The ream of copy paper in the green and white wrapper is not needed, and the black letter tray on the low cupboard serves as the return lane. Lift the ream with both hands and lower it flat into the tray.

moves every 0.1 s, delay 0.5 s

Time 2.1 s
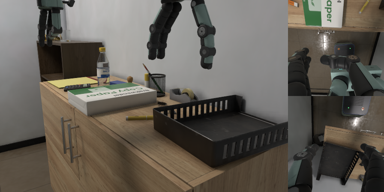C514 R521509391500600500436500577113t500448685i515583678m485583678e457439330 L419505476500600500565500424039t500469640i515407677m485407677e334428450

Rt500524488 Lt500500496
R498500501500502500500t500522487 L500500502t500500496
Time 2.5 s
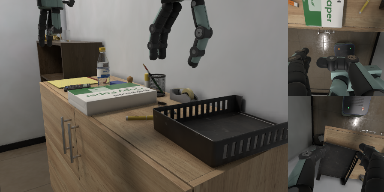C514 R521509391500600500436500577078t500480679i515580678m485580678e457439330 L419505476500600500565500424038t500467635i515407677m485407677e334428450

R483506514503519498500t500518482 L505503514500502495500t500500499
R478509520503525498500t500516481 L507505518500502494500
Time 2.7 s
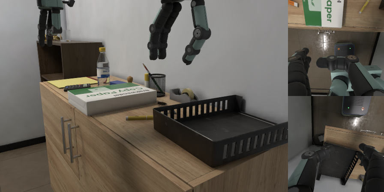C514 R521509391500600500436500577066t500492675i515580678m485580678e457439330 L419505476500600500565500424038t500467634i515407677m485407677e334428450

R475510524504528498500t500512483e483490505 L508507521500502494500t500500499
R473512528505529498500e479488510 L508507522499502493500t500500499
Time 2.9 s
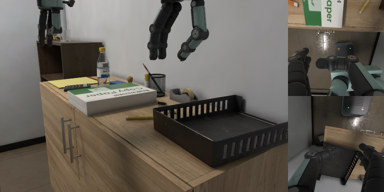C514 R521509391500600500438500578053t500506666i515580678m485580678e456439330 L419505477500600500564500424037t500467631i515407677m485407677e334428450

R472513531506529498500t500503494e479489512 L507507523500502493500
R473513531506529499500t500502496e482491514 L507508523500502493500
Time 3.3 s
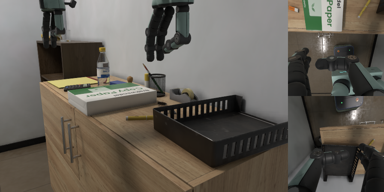C514 R514512398504600504464498593030t500528644i515580678m485580678e451436330 L422507483507600500562495422038t500467630i515407677m485407677e334429452

R475515537507527500500 L507509521501502493500
R475515539507527500500t500498499 L507510521501502493500
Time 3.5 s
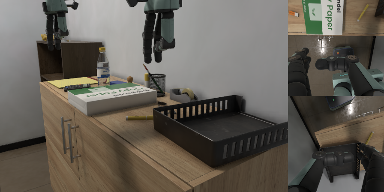C514 R508515405506600506484495599026t500532637i515580678m485580678e447433333 L424509488512599499561492421038t500467629i515407677m485407677e335430453

R476516541507527501500 L508510521500502493500
R477516542508528501500t500499497 L508511522500502494500
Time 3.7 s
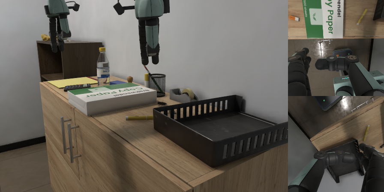C514 R503518411509599509505491599025t500533634i515580678m485580678e443432337 L425511492517599498559489420038t500467629i515407677m485407677e335430455

R478516544509528501500t500500496 L507512522501502494500
R478516546509527501500t500500496 L507513521501502493500
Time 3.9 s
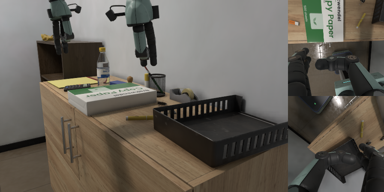C514 R498521419511599512525486596026t500532632i515580678m485580678e441432340 L427513497521598498557486419038t500467629i515407677m485407677e336431457

R480517548509527502500t500501495 L507512522501502493500
R482516550510528502500 L507513522500501493500
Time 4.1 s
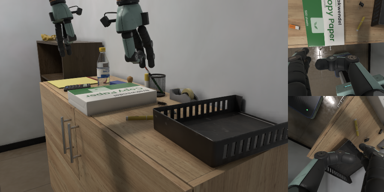C514 R492524428514598514544482588027t500531631i515580678m485580678e440432346 L429515501526597498555483418038t500467629i515407677m485407677e336432459

R484516550510528503500 L507515521500501493500
R485515550511527503500t500500499 L506515521501502493500
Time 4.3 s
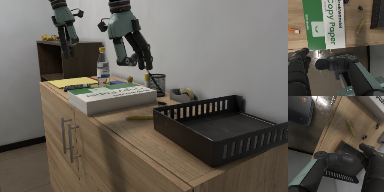C514 R487529440517597517565476572028t500531629i515580678m485580678e438433352 L431518507531595497552481417038t500467629i515407677m485407677e338434461

R488515550511527503500t500499497 L506515521501502493500
R490514551512528503500t500498498 L507515521501502493500
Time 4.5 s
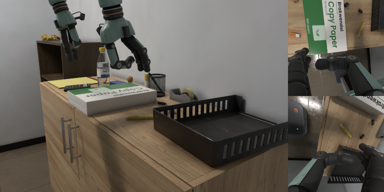C514 R484531447519596518575474561027t500531627i515580678m485580678e436434360 L433520511535594497551479416038t500467629i515407677m485407677e338435463

R492514552513529504500t500498498 L507517520501502492500
R494514552513529505500t500499498 L506518520501502492500
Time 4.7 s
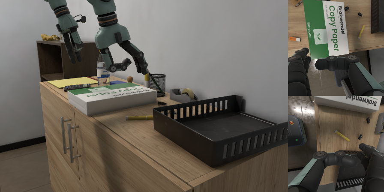C514 R480535458521595521586472542027t500531624i515580678m485580678e433437369 L435523515539592497549476416038t500467629i515407677m485407677e339437466

R497514551514529505500 L505519520501502492500
R499513550515530506500t500500499 L505520520501502492500
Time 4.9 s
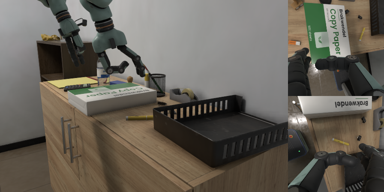C514 R477538469523594523593471522027t500531624i515580678m485580678e430441378 L436526520543590496546475415038t500467629i515407677m485407677e340439469

R502513548515530506500t500501501 L505521518501501492500
R505512544515529506500 L504522516501501492500
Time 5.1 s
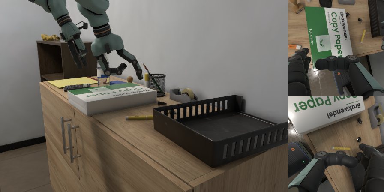C514 R475542483527593527596474494028t500530622i515580678m485580678e426446387 L438530525549587496542472414038t500467629i515407677m485407677e340442473

R507512537515527506500t500501502 L503521514501502493500
R507510528513523506500t500501502 L502518511501502494500
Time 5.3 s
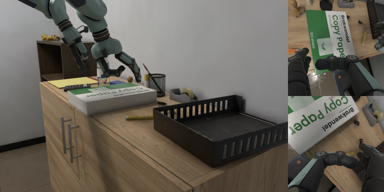C514 R475544491528592528595478477029t500529621i515580678m485580678e423452396 L439533529552585496540471413038t500467629i515407677m485407677e341445477

R507508519510517504500 L502514507501501495500
R505505511507511503500t500499498 L501509503501500497500
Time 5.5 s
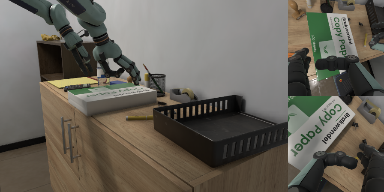C514 R475547502531590531588485454029t500530620i515580678m485580678e420460404 L440538533557582495537469413038t500467629i515407677m485407677e340448481

R503503506504506501500 L500506502501500498500
R502501502502502500500
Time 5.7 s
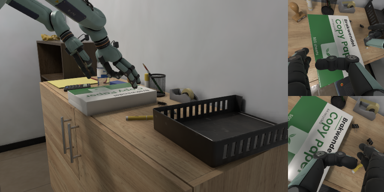C514 R476550513534588534574497432028t500530621i515580678m485580678e419467410 L442543537562578495534467412038t500467629i515407677m485407677e340452485

hold
hold
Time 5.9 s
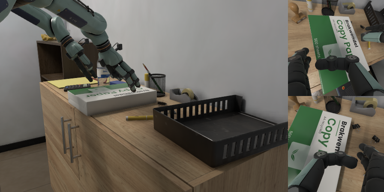C514 R477552517536587535566504425027t500531622i515580678m485580678e418472413 L442546538564576494532467411038t500467629i515407677m485407677e339455488

hold
Rt500501501
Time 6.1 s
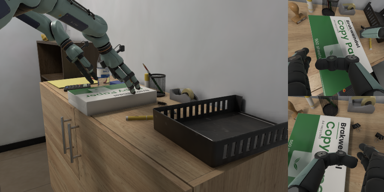C514 R478553519537586536560508420028t500531621i515580678m485580678e418474414 L442548539566575495531467411038t500467629i515407677m485407677e338456489

R499500500t500501502 L500501499
R497504500501499501500t500501502 L500505497501499501500
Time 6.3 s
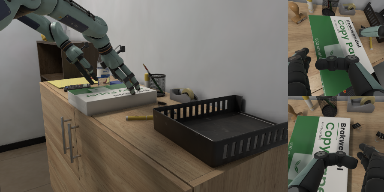C514 R478553519537585537559509420028t500530620i515580678m485580678e418474414 L442548539566575495531467411038t500467629i515407677m485407677e338456489

R495509501502498502500t500501502 L500511496502498502500
R495515501 L502517495502498501500
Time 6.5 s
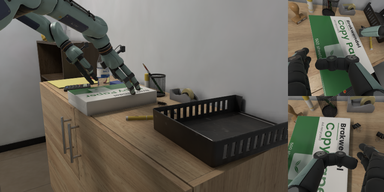C514 R479553519537585537559509420028t500530620i515580678m485580678e418474414 L442548539566575495531467411038t500467629i515407677m485407677e338456489

R497519503t500499498 L503521496
R497519504500500499500t500498498 L502520497501499501500
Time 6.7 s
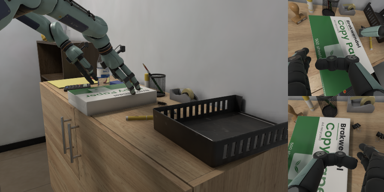C514 R478553519537585537560509420028t500530621i515580678m485580678e418474414 L442548539566575495531467411038t500467629i515407677m485407677e338456489

R497516505499501499500t500498498 L503515496
R497510505499501499500t500499499 L505509493501499501500
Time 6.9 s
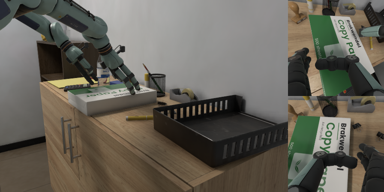C514 R478554519536585538560510421028t500531622i515580678m485580678e418473414 L442550539566575496532468411038t500467629i515407677m485407677e339455488

R497505507499501499500t500500499 L505505493
R495503509t500501500 L507503492500501500500
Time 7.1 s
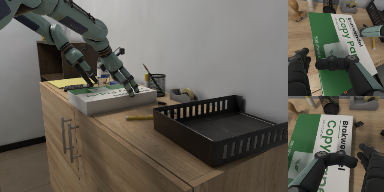C514 R477558520535585539561511421027t500531623i515580678m485580678e418475415 L443554538565576498533469411038t500467629i515407677m485407677e339457490

R494503511500501500500t500501501 L508501490498503498500
R492502511503500502500 L509499487494507495500i500502501
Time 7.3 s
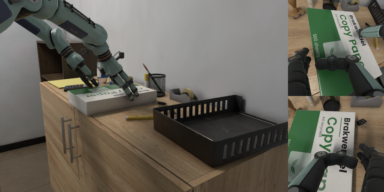C514 R476562521536585539561510421028t500530621i515580678m485580678e417477416 L443558537565576499534470411038t500467629i515407677m485407677e340458490

R489500513507497505500t500501502i500495502m500495502 L510497485490510493500i500507504m500507504
R486498513509495507500t500501502i500487504m500487504 L510496484488513491500i500514507m500514507
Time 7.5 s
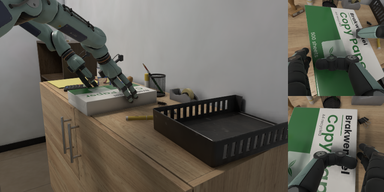C514 R476563522537585538560509421029t500529620i515580678m485580678e417480418 L444559536564577500535471411038t500467629i515407677m485407677e341458490

R485498513510494508500t500501503m500483505 L511496482487514490500m500517508
R485498512507495505500t500501503i500482506m500481506 L511497483491511492500
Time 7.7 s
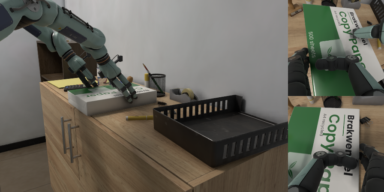C514 R475564524537585537560509420030t500530620i515582677m485582677e416483419 L445560534564576499534471411040t500467629i515404676m485404676e341458490

R486498510502497502500t500501503 L513498484495509495500t500500501
R486495509500499501500 L513495484498507497500
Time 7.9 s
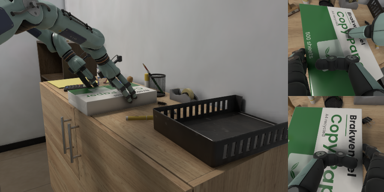C514 R473564526535585540560512421039t500531621i515591674m485592674e417482419 L445559533567574492528465411049t500467629i515395671m485396671e339460492

R486489508501499501500 L512490485499507497500
R485483507 L511484484
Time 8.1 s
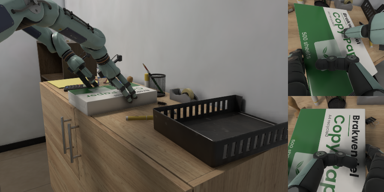C514 R473563527532584544562517423042t500531623i515595673m485596673e420479417 L445558532569571487523461411053t500467629i515392669m485392669e337463495

R484476506 L510478483
R482473505501500500500 L509475483499507497500
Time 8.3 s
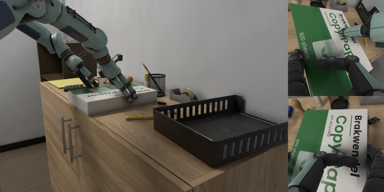C514 R472563527531584546563518425044t500532625i515598672m485598671e420479416 L445557531570569483520459411055t500467629i515389667m485389667e336463495

R482474504 L509477483
R483479504 L509480484
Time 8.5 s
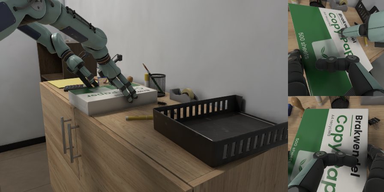C514 R473563527531584545563517424044t500532626i515598672m485598671e419479416 L445557531570570484521459411056t500467630i515388667m485389667e336462494

R484482505 L510485484
R485486506 L511489485
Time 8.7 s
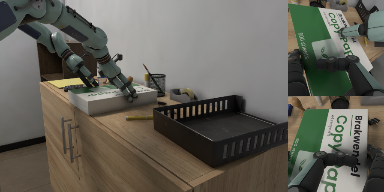C514 R472561527530584546564518425043t500532626i515598672m485598671e420477415 L444555531570570484520459411056t500467630i515388667m485389667e336461493

hold
L511493487
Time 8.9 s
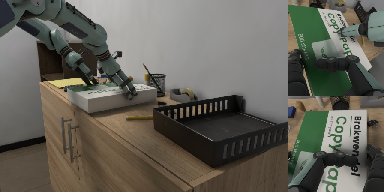C514 R471557527530584546563518425044t500533626i515598672m485599671e419475415 L444551530570570483521458412056t500467630i515388667m485389667e335459492

hold
hold
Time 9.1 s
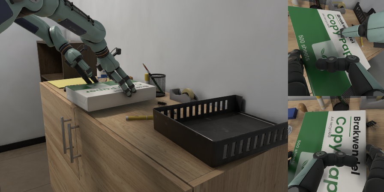C514 R471555526530584546563518425043t500533626i515598672m485599671e418474414 L443549530570570483521458412056t500467630i515388667m485389667e334457491

R486495506 L511497486
R486500506 L511501486
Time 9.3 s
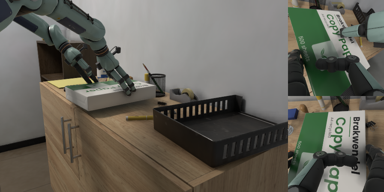C514 R471554526530584546563518425044t500533626i515598672m485599671e418474414 L443548529569570483521458412056t500467630i515388667m485389667e334457491

R486506506 L511506487e501513511
R486507507 L512508487
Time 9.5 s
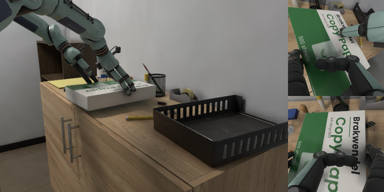C514 R471554526530584546563518425044t500533626i515598672m485599671e418474414 L443548530569570483521458412056t500467630i515388667m485389667e334457491

R486505507 L511507486
R487502506 L511504487
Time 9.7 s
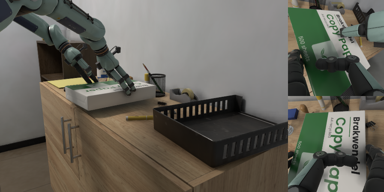C514 R471555526530584546563518425044t500533626i515598672m485599671e418474414 L443549529569570483521458412056t500467630i515388667m485389667e334458491

R491501502499500499500 L510504490502503499500
R498503498497500498500 L508507496504497502500
